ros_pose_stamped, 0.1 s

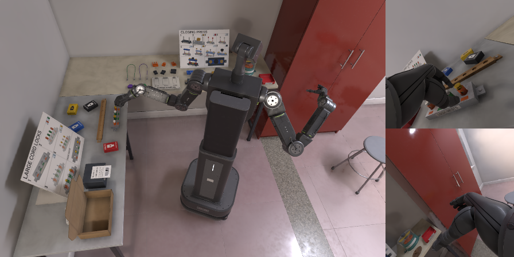R 346 -460 326, 66 68 -32, 72 -70 1, 81, tips 13 -10 103, 18 89 104, 3 90 105, -11 90 102, -24 88 86. L 3 737 61, -26 34 -91, 60 -68 -42, 13, tips 13 -20 105, 14 -54 105, 6 -37 62, -8 -34 56, -18 -33 50. Base. Camera -1031 -50 1309, 63 15 -77, 30 -95 6
right_pose: {position: {x: 0.3462, y: -0.4599, z: 0.3264}, orientation: {x: -0.748, y: -0.317, z: -0.538, w: 0.223}}
right_gripper: {position: 0.0806}
right_thumb: {thumb_x: 0.0125, thumb_y: -0.0104, thumb_z: 0.1033}
right_index: {index_x: 0.0178, index_y: 0.0890, index_z: 0.1043}
right_middle: {middle_x: 0.0033, middle_y: 0.0896, middle_z: 0.1053}
right_ring: {ring_x: -0.0106, ring_y: 0.0899, ring_z: 0.1022}
right_little: {little_x: -0.0236, little_y: 0.0879, little_z: 0.0858}
left_pose: {position: {x: 0.0027, y: 0.7375, z: 0.0606}, orientation: {x: -0.914, y: -0.343, z: 0.063, w: 0.208}}
left_gripper: {position: 0.0133}
left_thumb: {thumb_x: 0.0129, thumb_y: -0.0197, thumb_z: 0.1049}
left_index: {index_x: 0.0137, index_y: -0.0541, index_z: 0.1045}
left_middle: {middle_x: 0.0056, middle_y: -0.0371, middle_z: 0.0619}
left_ring: {ring_x: -0.0083, ring_y: -0.0336, ring_z: 0.0556}
left_little: {little_x: -0.0177, little_y: -0.0329, little_z: 0.0503}
base: {forward: 0.0000, left: 0.0000, turn_left: 0.000}

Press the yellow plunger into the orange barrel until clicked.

right_pose: {position: {x: 0.3463, y: -0.4596, z: 0.3262}, orientation: {x: -0.748, y: -0.318, z: -0.538, w: 0.223}}
left_pose: {position: {x: 0.0111, y: 0.7437, z: 0.0532}, orientation: {x: -0.914, y: -0.342, z: 0.062, w: 0.208}}
left_gripper: {position: 0.0156}
left_thumb: {thumb_x: 0.0130, thumb_y: -0.0196, thumb_z: 0.1049}
left_index: {index_x: 0.0128, index_y: -0.0580, index_z: 0.1051}
left_middle: {middle_x: 0.0054, middle_y: -0.0372, middle_z: 0.0617}
left_ring: {ring_x: -0.0083, ring_y: -0.0340, ring_z: 0.0551}
left_little: {little_x: -0.0175, little_y: -0.0329, little_z: 0.0504}
